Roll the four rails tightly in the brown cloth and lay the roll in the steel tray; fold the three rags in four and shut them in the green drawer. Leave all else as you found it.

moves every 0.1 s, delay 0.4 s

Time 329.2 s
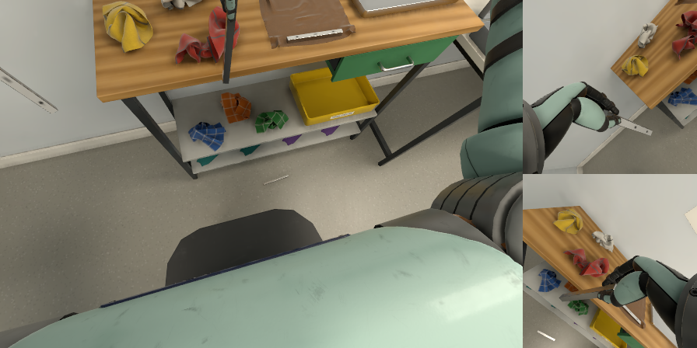C570 R489560341500600500473500596008t514529605i517550605m504550605e570518318 L393556315499600500527500404003t513468604i518455604m502450605e369551238 E485562

R523521492499501500500 L503525486
R523520492 L503525486499501500500e504523485
R522521493 L503525487e506525486
R520525496 L502527491500499500500
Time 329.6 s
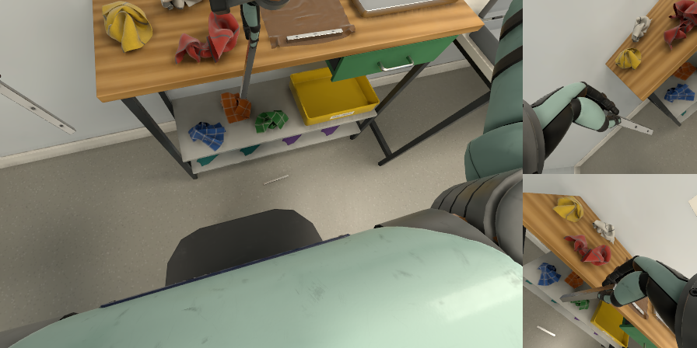C571 R498570338500600501474499597008t514529605i517550605m504550605e579523316 L394568309500600501526501403003t513468604i518455604m502450605e368560231 E485562

R518529498 L503529495500497500500
R517530499 L503530497500496500500
R516530499 L503530497500496500500e512525493
R516531499t500512495m500498499 L503530496500496501500e513525493
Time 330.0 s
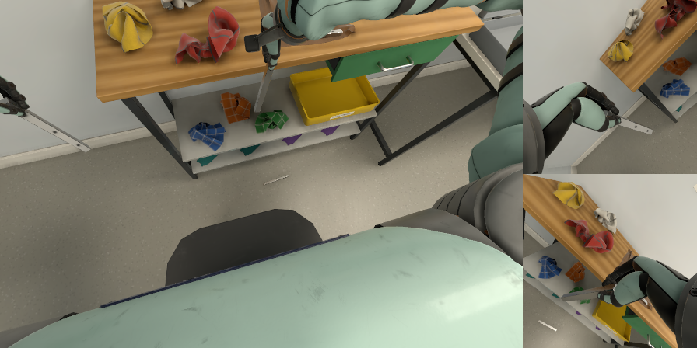C570 R508581336500600500475500597008t514529605i517550605m504550605e588529314 L394581304500600500525500403002t513468604i518455604m502450605e370570223 E485562

R516530499 L503529497500496501500e513522493
R516530499 L502530497500496500500e513521492
R516530499 L502530497500496500500
R516530499 L503530497500497500500
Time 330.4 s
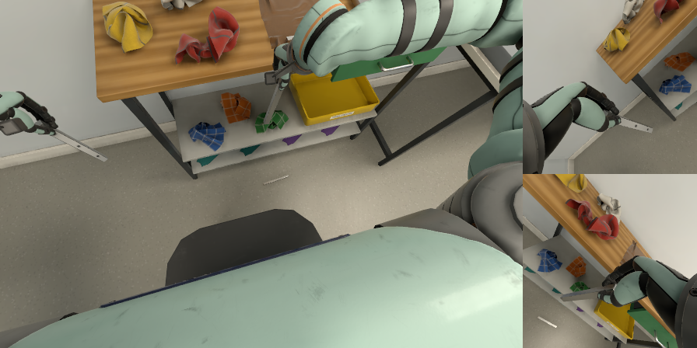C570 R515595335500600500475500597008t514529604i517550605m504550605e594537311 L395595303500600500531500405002t513468604i518455604m502450605e374580218 E485562

R516530499 L503530497500497501500
R516531499 L502530496500496501500
R516530499 L502530496500496500500
R516530499 L502530497500496500500t497490497i499501500
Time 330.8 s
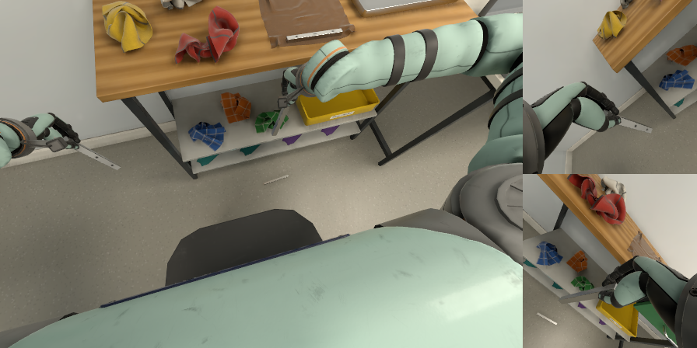C571 R521609336500600500475500597008t513529604i517550605m504550605e599544308 L396609302500600500536500407002t513468604i518455604m502450605e380589214 E485562

R516530499 L502530497500496500500
R516530499e504512494 L503530497501496500500
R516530499e503512494 L503530497501496500500
R515530499e502514494 L502530497500496500500
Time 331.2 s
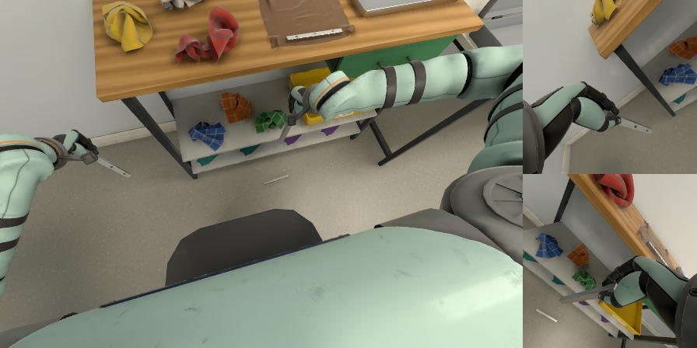C570 R528624336500600500475500597008t513529604i517550605m504550605e603552304 L397624301500600499542500409002t513468604i518455604m502450605e385596210 E485562

R515530498e501515494 L502529495500496501500
R512529493e501517493 L504527491500494501500
R509528488e500519493 L505524487501491500500
R507528485e499520492 L505523485501490500500
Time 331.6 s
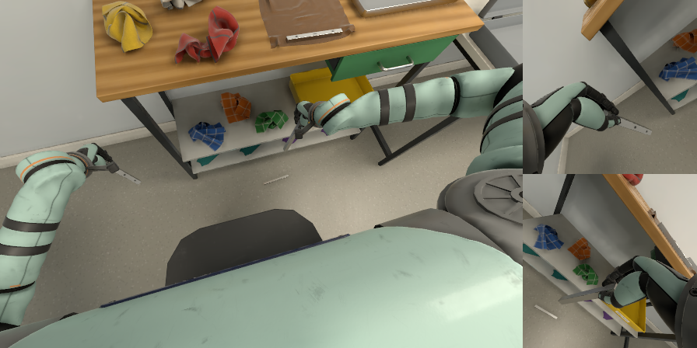C570 R536640336500600500475500597008t512530604i517550605m504550605e606559300 L398640300500600500548500412003t512468605i517455605m502450606e392602207 E485562

R507528484e498520492 L505523484500490500500
R506529484e498520492 L506523484500490500500
R507529485e497521491 L506523484500490500500
R507528485e497520490 L505522485500491500500
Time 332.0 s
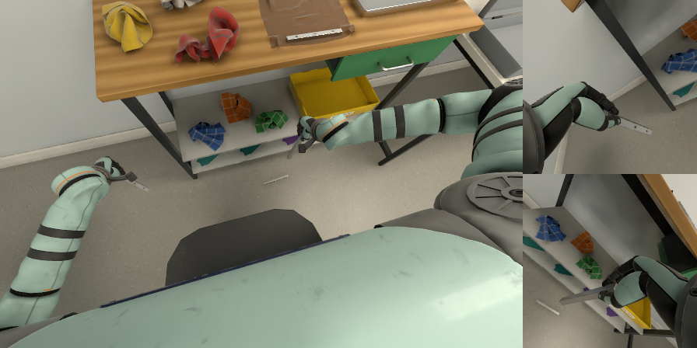C570 R540654332500600500475500597008t512530604i517550605m504550605e606567297 L399652295500600500558500419003t512468605i517455605m502450606e399607202 E485562

R506528485e496519490 L505523485500491501500
R507528485e496520490 L506524485500490501500
R507528485e496520489 L506523485500490500500
R506529484e495520488 L505523485500490500500
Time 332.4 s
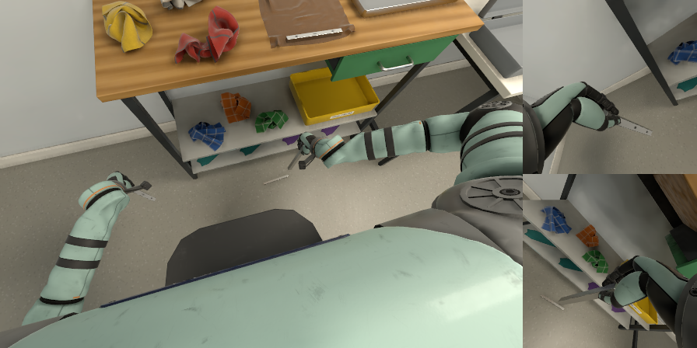C570 R543666326500600500475500597008t512530604i517550605m504550605e605574294 L401662289500600500568500427003t512468605i517455605m502450606e405610199 E485562

R507528485e493519488 L505523485500490500500
R507528485e493519488 L506523484500490500500
R507528485t502511497m500496499e492519487 L506523484500490500500
R507528485e491519487 L505523485500490500500
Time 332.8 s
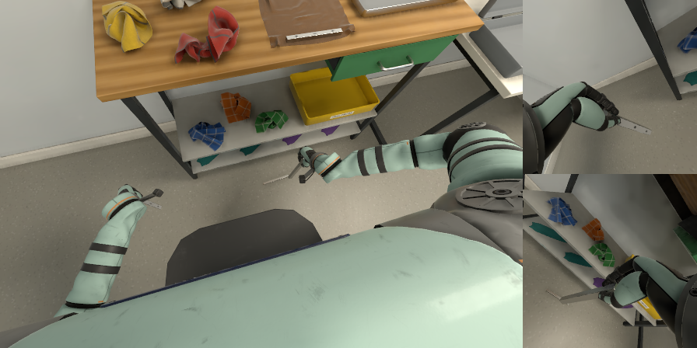C570 R545680320500600500475500597008t512530604i517550605m504550605e604582289 L404673283500600500578500438003t512468605i517455605m502450606e413613196 E485562

R506526486e491518487 L505521486500491500500
R503515491e494512492 L503512491500495501500
R501503497e498503498 L501502497
L500498499500500500500
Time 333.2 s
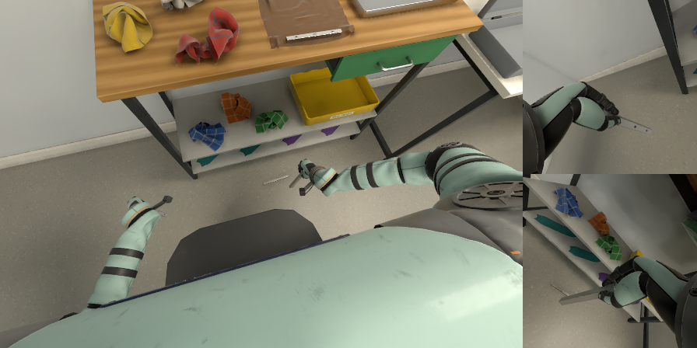C570 R548694314500600500475500597008t513529604i517550605m504550605e601591284 L406685277500600500587500451003t512468605i517455605m502450606e420615195 E485562

hold
hold
hold
L499498500
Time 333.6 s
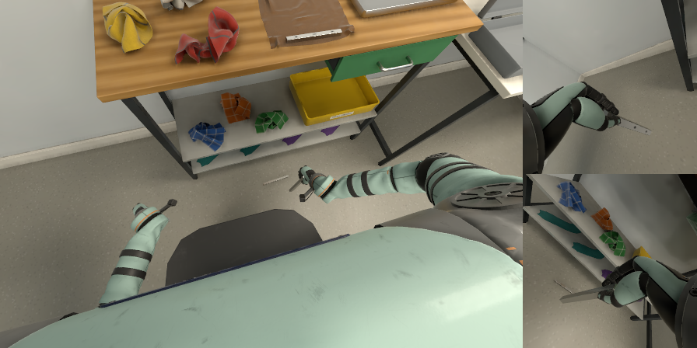C570 R550700311500600500475500597008t513529604i517550605m503550605e598596280 L407690274499600500590500457003t512468605i517455605m502450606e424616195 E485562

R499497500 L498499500
hold
L499498500
hold
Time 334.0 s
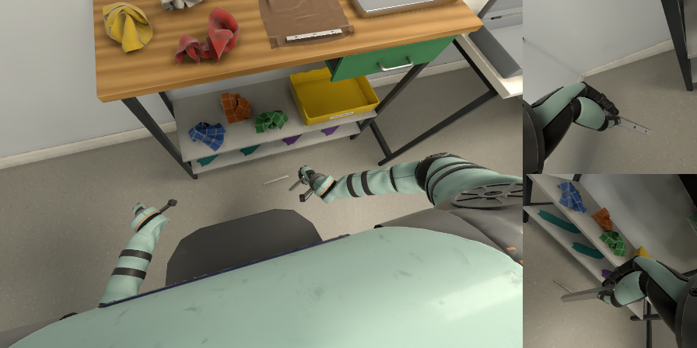C570 R550700311500600500475500597008t513529604i517550605m503550605e598596280 L407690274500600500590500457003t512468605i517455605m502450606e424616195 E485562

R500498499
R500499499 L500499499
R500503498e504509490 L500503498e502505500
R500508498e507518482 L500508498e502511499
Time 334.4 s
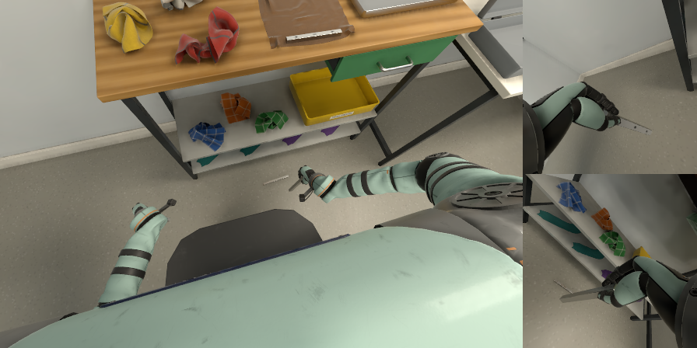C570 R549700311500600500475500597008t513529604i517550605m503550605e598596280 L406690274500600500590500457003t512468605i517455605m502450606e424616195 E485562

R500513499e508524482 L500513498e500516500
R500518499500500500500e506528483 L500518499500500500500e499520501
R500522498e504531482 L500522499e499522502
R501524499e501532482 L500524499500500500500e500523502
